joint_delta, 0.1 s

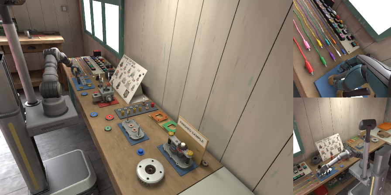R joints -76 50 -5 65 -37 50 81, 306 535 50, 0 0 -100, 97 24 0, 21, tips 13 23 105, 20 56 105, 5 57 105. Torso joints 460. Base. Camera 29 -1051 726, 50 70 -51, 84 -53 8

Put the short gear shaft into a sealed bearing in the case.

R500500500500500500500492t500505500i500496500m500496500 B500500500
